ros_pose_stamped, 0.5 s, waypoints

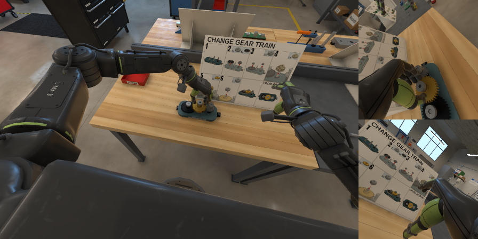R 474 -267 179, 51 -3 -86, 86 -6 51, 96, tips 15 -12 123, 23 106 124, 6 106 125, -10 40 66, -21 39 60. L 502 0 80, 0 0 -100, -15 99 0, 33, tips 15 -23 124, 21 -71 126, 4 -71 125, -13 -71 122, -27 -73 110. Base. Head 12 58. Camera 90 13 567, 52 11 -85, 21 -98 0
right_pose: {position: {x: 0.4743, y: -0.2666, z: 0.1789}, orientation: {x: 0.707, y: 0.657, z: 0.181, w: 0.191}}
right_gripper: {position: 0.0960}
right_thumb: {thumb_x: 0.0151, thumb_y: -0.0123, thumb_z: 0.1230}
right_index: {index_x: 0.0232, index_y: 0.1056, index_z: 0.1243}
right_middle: {middle_x: 0.0059, middle_y: 0.1062, middle_z: 0.1253}
right_ring: {ring_x: -0.0100, ring_y: 0.0400, ring_z: 0.0660}
right_little: {little_x: -0.0211, little_y: 0.0392, little_z: 0.0596}
left_pose: {position: {x: 0.5020, y: -0.0001, z: 0.0799}, orientation: {x: 0.076, y: -0.997, z: 0.001, w: 0.001}}
left_gripper: {position: 0.0330}
left_thumb: {thumb_x: 0.0149, thumb_y: -0.0227, thumb_z: 0.1241}
left_index: {index_x: 0.0213, index_y: -0.0709, index_z: 0.1257}
left_middle: {middle_x: 0.0037, middle_y: -0.0706, middle_z: 0.1252}
left_ring: {ring_x: -0.0125, ring_y: -0.0712, ring_z: 0.1220}
left_little: {little_x: -0.0273, little_y: -0.0729, little_z: 0.1095}
base: {forward: 0.0000, left: 0.0000, turn_left: 0.000}
head: {pan: 0.209, tilt: 1.014}

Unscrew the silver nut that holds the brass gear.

right_pose: {position: {x: 0.4746, y: -0.2670, z: 0.1780}, orientation: {x: 0.704, y: 0.659, z: 0.181, w: 0.195}}
right_thumb: {thumb_x: 0.0149, thumb_y: -0.0119, thumb_z: 0.1231}
right_index: {index_x: 0.0231, index_y: 0.1057, index_z: 0.1242}
right_middle: {middle_x: 0.0060, middle_y: 0.1063, middle_z: 0.1253}
right_ring: {ring_x: -0.0100, ring_y: 0.0400, ring_z: 0.0659}
right_little: {little_x: -0.0215, little_y: 0.0394, little_z: 0.0593}
left_pose: {position: {x: 0.5017, y: -0.0006, z: 0.0783}, orientation: {x: -0.220, y: -0.976, z: 0.000, w: -0.001}}
left_gripper: {position: 0.0177}
left_thumb: {thumb_x: 0.0150, thumb_y: -0.0284, thumb_z: 0.1242}
left_index: {index_x: 0.0213, index_y: -0.0626, index_z: 0.1258}
left_middle: {middle_x: 0.0036, middle_y: -0.0637, middle_z: 0.1253}
left_ring: {ring_x: -0.0125, ring_y: -0.0639, ring_z: 0.1220}
left_little: {little_x: -0.0275, little_y: -0.0660, little_z: 0.1096}
base: {forward: 0.0003, left: -0.0001, turn_left: 0.000}
